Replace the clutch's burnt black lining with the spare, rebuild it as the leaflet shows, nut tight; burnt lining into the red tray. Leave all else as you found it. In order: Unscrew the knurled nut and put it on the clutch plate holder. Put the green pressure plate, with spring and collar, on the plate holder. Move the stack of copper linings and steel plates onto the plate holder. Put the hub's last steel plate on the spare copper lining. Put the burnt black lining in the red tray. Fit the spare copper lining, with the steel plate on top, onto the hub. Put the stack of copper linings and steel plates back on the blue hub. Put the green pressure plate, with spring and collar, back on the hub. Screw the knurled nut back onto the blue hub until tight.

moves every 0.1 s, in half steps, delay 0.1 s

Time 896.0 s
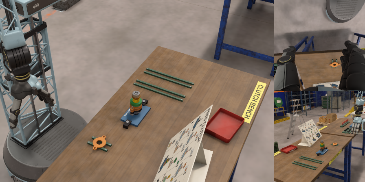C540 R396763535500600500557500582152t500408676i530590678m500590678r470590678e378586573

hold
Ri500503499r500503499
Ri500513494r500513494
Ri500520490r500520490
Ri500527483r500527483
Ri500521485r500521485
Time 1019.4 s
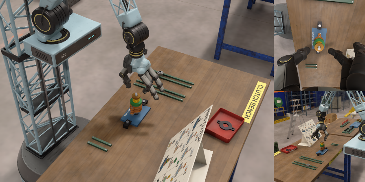C540 R505766583503600499589497455059t500458676i530614665m500540678r470613666e449605626

R540510593499444502500
R536516584502420501500i500503498r500505496
R530518571502408501500i500501499
R530518567500406500500
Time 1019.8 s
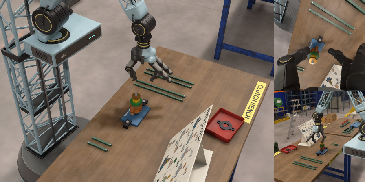C540 R513768602502600500600498501059t500458676i530624658m500540678r470623658e450605630

R531520569500408500500r500501499
R529520568502408501500i500502498
R529518566502408501500
R529518566501408498500
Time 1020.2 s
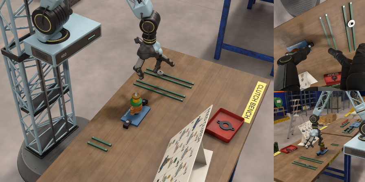C540 R519772616501600501575499566059t500458676i530623659m500540678r470624657e454607629

R529518568501408498500i500503497
R529518568502408501500e532518493
R528518567502408501500
R529518568501408498500
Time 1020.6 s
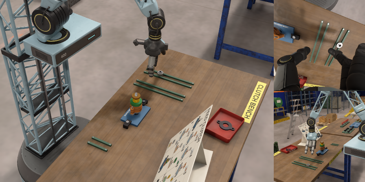C540 R525776631499600502514499599059t500458676i530622659m500540678r470625657e460611627

R529518566501410498500
R528520567500410500500
R530520567500410500500
R527524565501414498500
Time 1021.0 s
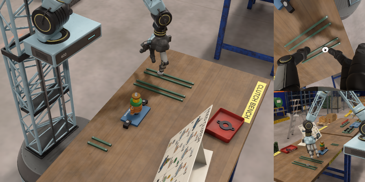C540 R532780646498600501447499585059t500458676i530622659m500540678r470625657e468616625

R522536553503426499500
R518546541502444501500
R511546525501468498500
R503534511501488498500
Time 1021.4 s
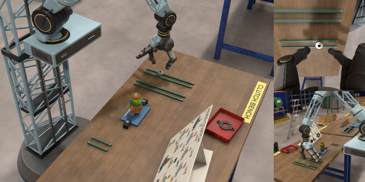C540 R536788656498600501413498549059t500458676i530622659m500540678r470625657e479624622

R499518502
hold
hold
R497498501
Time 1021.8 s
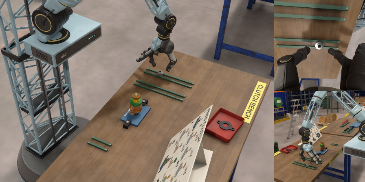C540 R537792657498600501412498547059t500458676i530622659m500540678r470625657e482627622

hold
hold
hold
R498512499t500503500i500502498m500496500
R498528499t500505500m500495500
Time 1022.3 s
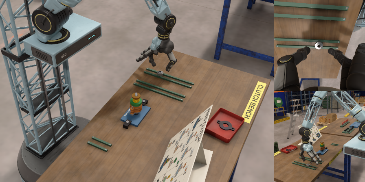C540 R536792657498600501412498547059t500458676i530622659m500540678r470625657e482627623

R500540500m500495500
R502540501t500505500i500503497m500495500
R498536499t500505500m500495500
R500526500t500505500m500495500
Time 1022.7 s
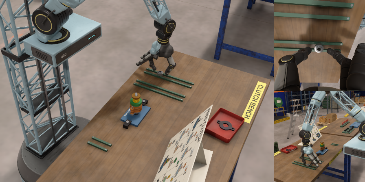C540 R536799657498600501412498547050t500462676i530621660m500535678r470625657e487631623

R498514499t500505500m500495500
Rt500505500m500495500
Rt500505500m500495500
Rt500505500m500495500
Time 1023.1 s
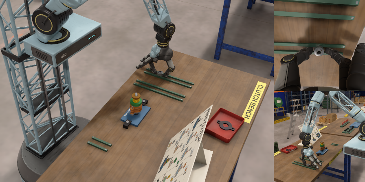C540 R536803657498600501412498547038t500468676i530621661m500529678r470625657e490634624

Rt500505500m500495500
Rt500501500m500495500
Rt500502499m500496498
R500498500t500508498i500501499m500488496r500495505
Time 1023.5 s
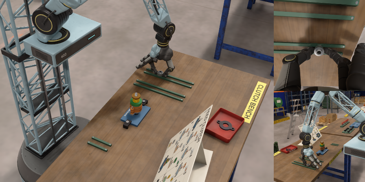C540 R536803657498600501412498547030t500471676i530621661m500524679r470625657e490633624

R500490500t500514495i500497502m500481492r500493506
R500476500t500515495i500494505m500479492r500493506
R500462500t500515495i500493505m500479492r500492506
R498450496i500495503r500492506e466468499
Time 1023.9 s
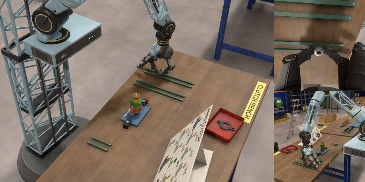C540 R536799657498600501412498547027t500473675i530614666m500523677r470618663e488632624

R495436488500498500500i500496503r500492506e451458492
R489424475i500494504r500492505e439454478
R478426450500498500500i500494504r500492505
R469436426i500498501r500494504
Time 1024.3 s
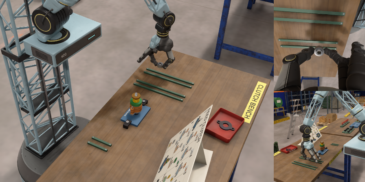C540 R535785653499600501411499546027t500473675i530607671m500523677r470607670e478623622

R461452409502496501500i500499500r500494504
R456462397i500499501r500496502
R454466394499496502500i500496502r500499500
R455466395499496502500i500497501r500500499
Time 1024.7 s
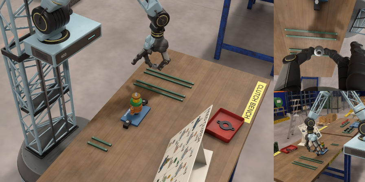C540 R526775633499600501410499544027t500473675i530605672m500523677r470601674e461615612

R454466396500496500500i500500499r500498501
R455466392500496500500i500498501r500496502
R452468393i500495503r500495502
R455472395499498502500
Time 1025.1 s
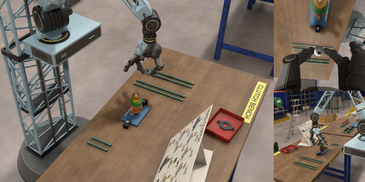C540 R516768610499600501409499541027t500473675i530602673m500523677r470599675e445610604

R455480395499498502500
R456490397i500499500r500498501
R461500412e461508463
R471510432e465518449
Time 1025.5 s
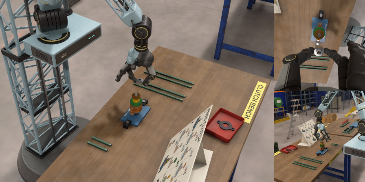C540 R507764588499600501408498540027t500473675i530597676m500523677r470595676e432609599

R482520459i500498500e479522448
R492524482
R499516497
hold
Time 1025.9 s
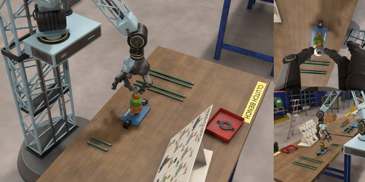C540 R503768580498600501408498540027t500473675i530595676m500523677r470594677e428613589

hold
hold
hold
hold
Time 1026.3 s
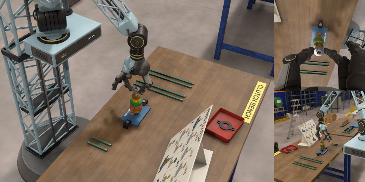C540 R504768580498600500408498540027t500473675i530595676m500523677r470594677e428613589

R500504500
R501508498
R501510498
R501510498
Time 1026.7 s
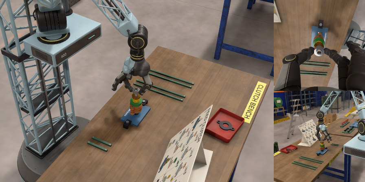C540 R504770580498600500408498540027t500473675i530595676m500523677r470594677e429613588

R498510499
R500508500
R500508500
R500510500
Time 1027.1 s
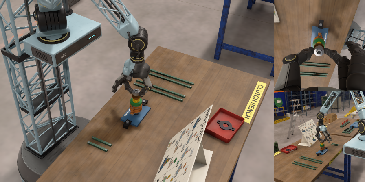C540 R504772580498600500408498540027t500473675i530595676m500523677r470594677e430615587

R500510500
R500508500
R500498500
R500498500
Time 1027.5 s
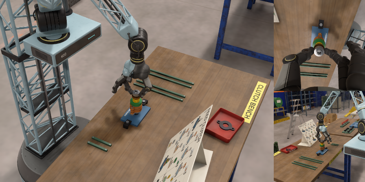C540 R504773580499600500408498540027t500473675i530595676m500523677r470594677e431615586

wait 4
Rt500513496i500500501m500480493
R500500500500504500500
R500500500500522500500t500512497m500481494
R500500500500546500500i500499500m500482494
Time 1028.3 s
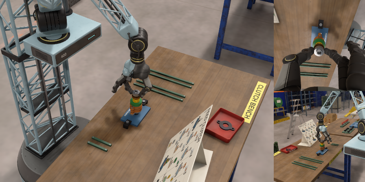C540 R504773580498600501410498543027t500473675i530595676m500523678r470594677e431615586

R499500502500572500500
R499500502500592500500
R499500502500602500500
R500500500500604500500
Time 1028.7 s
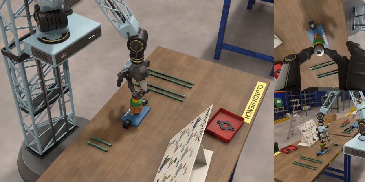C540 R504773580499600501448498585027t500473676i530594676m500523678r470594677e434613592

R500502500500604500500
R500500500500604500500
R500500500500604500500
R500500500500602500500
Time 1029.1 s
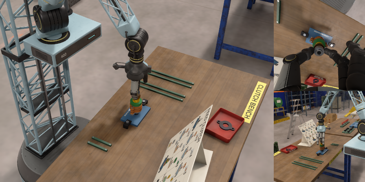C540 R504773580501600502524498597027t500473676i530594676m500523678r470594677e439610600

R500500500500600500500
R500500500500598500500
R502500501500598500500
R500500500500598500500
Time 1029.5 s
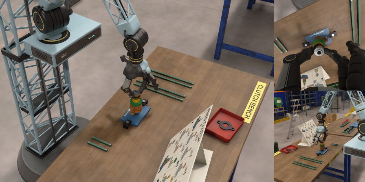C540 R504773580502600501584498554027t500473676i530594676m500523678r470594677e443609607

R500500500500598500500
R501500498500598500500
R501500498500598500500
R501500498500598500500
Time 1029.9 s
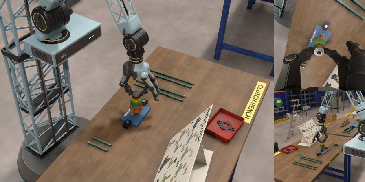C540 R504773580502600500598498482027t500473676i530595676m500523678r470594677e448608614

R501500498500598500500
R501500498499598502500
R499500497499598502500
R499500497498598499500
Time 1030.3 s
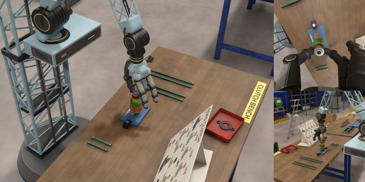C540 R504773580501600499560499420027t500473676i530595676m500523678r470594677e453608621

R499500497498598499500
R499500497500598500500
R499500497500598500500t500512496m500484494
R499500497498598499500
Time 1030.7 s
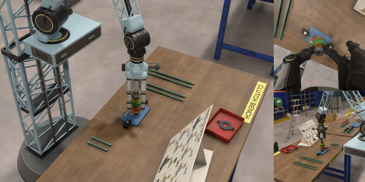C540 R504773580500600499490499401027t500472676i530595676m500523678r470594677e459609629

R499500497497598501500
R498500499499600502500
R498500499500602500500
R498500499498604499500
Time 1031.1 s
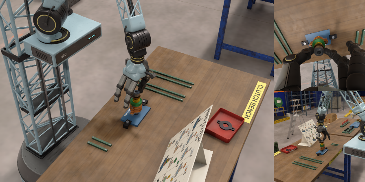C540 R504773580499600499431498428027t500472676i530595676m500523678r470594677e465611636

R498500499500604500500
R498500499500602500500
R498498499500602500500
R498498499499604502500
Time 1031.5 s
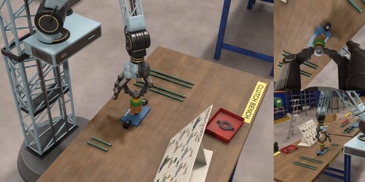C540 R504773580499600500400499507027t500472676i530595676m500523678r470594677e471614644

R498500499499602502500
R498498499498600499500
R498498499498596499500e535528544
R498498499500584500500e539534544
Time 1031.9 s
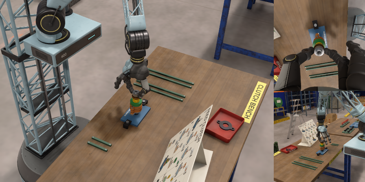C540 R504773580499600501433499575027t500473676i530595676m500523678r470594677e478619653

R498498499500566500500e542542550
R498498499500536500500
hold
R497498498500500500500
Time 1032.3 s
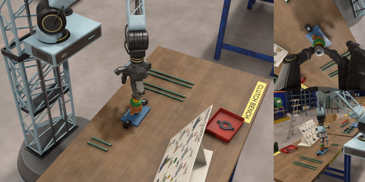C540 R504773580499600502468498595027t500473676i530595676m500524678r470594677e486626662

hold
R500500500
hold
hold
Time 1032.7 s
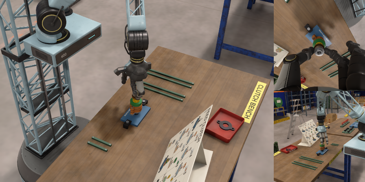C540 R504774580500600502468498595027t500473676i530595676m500524678r470594677e486626662

hold
R498498499t500509497m500486496e505506508
Rt500503499m500495499e509510512
R498498499t500499500m500501500
R498498499500496500500
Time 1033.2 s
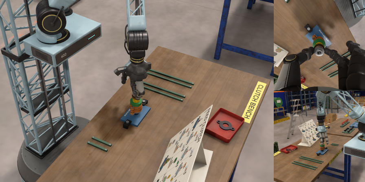C540 R504773580499600502467498595028t500473676i530595676m500524678r470594677e487628664

R498498499500478500500t500499500
R500500500500454500500t500499500m500500499
R498500499500428500500t500497500m500502500
R498500499500410500500t500493500i500509496m500507500r500509496
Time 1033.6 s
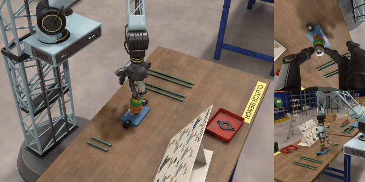C540 R504773580499600501452498587032t500471676i530595676m500526678r470594677e485626662

R498500499500402500500t500492500i500517491r500517491
R500498500500402500500t500496500i500517490r500517490
R500498500499402502500t500499500i500516489r500516489
R500500500501400503500t500501500i500514489r500514489
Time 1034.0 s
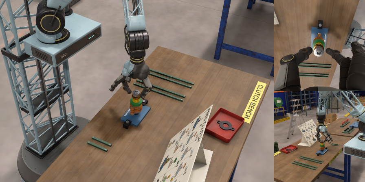C540 R504773580499600500406499535045t500464676i530609669m500532678r470609669e478619653

R500500500502400501500i500511492r500511491
R501500498500398500500
R499498497500398500500i500503498r500504497
R500498500500400500500e472484465
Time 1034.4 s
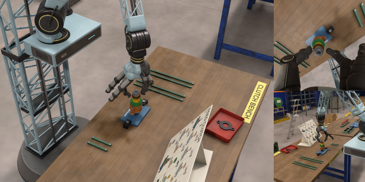C540 R504773579498600499409498460045t500465676i530624658m500533678r470623658e471614644

R500500500502402501500
R502500501502402501500
R501500498500402500500
R501498498500402500500
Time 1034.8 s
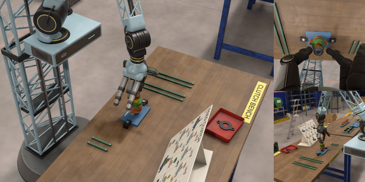C540 R504773579499600498453498412045t500465676i530624658m500533678r470625657e465611637

R500498500502402501500
R502500501502402501500
R502500501503402499500
R499500502503400499500
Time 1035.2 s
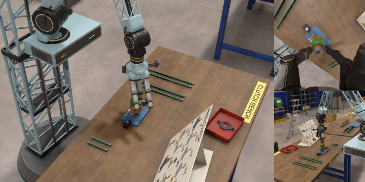C540 R504773579500600498535498406045t500465676i530624658m500533678r470625657e459609629

R499500502500400500500
R500500500500402500500
R500500500500402500500
R500500500502402501500
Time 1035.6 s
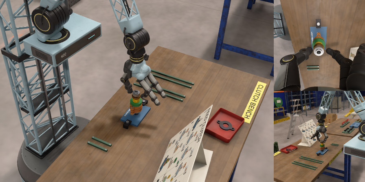C540 R504773580501600499590498456045t500465676i530624658m500533678r470625657e453608621

R499500502502402501500e480502472
R501500503500402500500
R501500503500402500500
R500498500502402501500
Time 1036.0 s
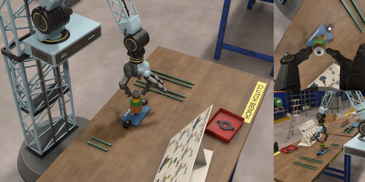C540 R504773580501600500596499529045t500465676i530624658m500533678r470625657e449608614

R498500499502402501500
R497500501501402498500
R499500502501402498500
R500500500500400500500
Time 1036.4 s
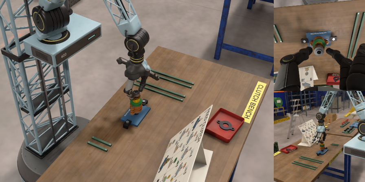C540 R504773580501600501550499587045t500465676i530624658m500533678r470625657e444609607

R500500500500400500500
R500500500502400501500
R498500499500400500500e483508469
R498500499500398500500
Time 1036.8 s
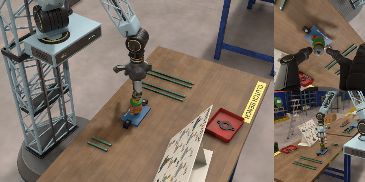C540 R504773580499600502476498597045t500465676i530624658m500533678r470625657e439611599

R499500502500396500500
R500500500500406500500
R499500497500422500500
R500500500500448500500
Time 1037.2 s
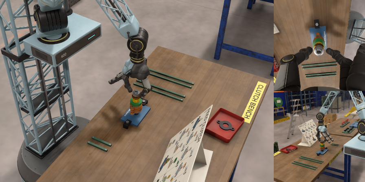C540 R504773580499600501416498554045t500465676i530624658m500533678r470625657e435613592

R500500500500478500500
hold
hold
Rt500501500m500499500
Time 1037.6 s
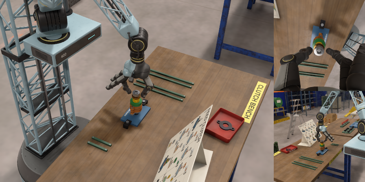C540 R504773580498600500405498532045t500465676i530624658m500533678r470625657e433614589

R499500502500502500500t500504500m500496500
Rt500505500m500495500e495502492
Rt500505500m500495500
Rt500505500m500495500
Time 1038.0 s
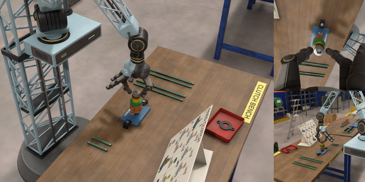C540 R504773580498600500406498533039t500468676i530624658m500530678r470625657e433614589

Rt500505500m500495500
Rt500500499m500495500
Rt500501500m500499500
R500500500500504500500t500506498i500499500m500493497r500498502
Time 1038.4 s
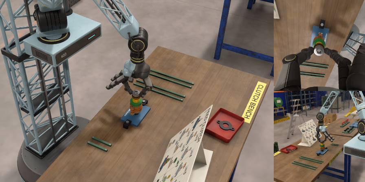C540 R504773580498600500406498533031t500470676i530624658m500525679r470625657e432614588

R500500500500522500500t500511497i500496504m500487495r500494505e498502499
R500500500500546500500t500514496i500492506m500483494r500493506
R500498500500574500500i500492506r500493506
R500498500500594500500t500512496i500492506r500492506
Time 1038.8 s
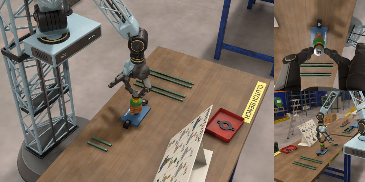C540 R504773580498600501417498555028t500472676i530617664m500524678r470619662e433614589

R500498500500604500500i500492505r500492506
R499498502500604500500i500492505r500492506
R499498502500604500500i500492505r500492505
R500498500500604500500i500492505r500495503
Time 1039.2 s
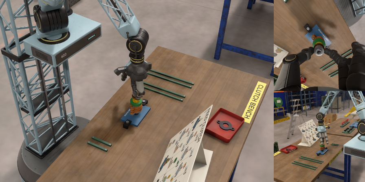C540 R504773580500600502479498598028t500472676i530607670m500524678r470610669e438611597

R500498500500602500500
R500498500500600500500r500496502
R500498500500600500500
R502498501500600500500r500495503
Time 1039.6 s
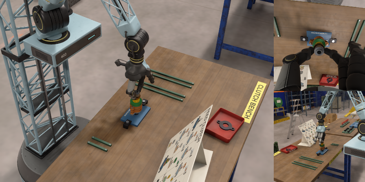C540 R504773580501600502553498585028t500472676i530600674m500524678r470604672e442610604

R500498500500598500500i500499500r500495502
R500498500499598502500
R500498500499600502500
R500498500500600500500i500497501r500496502
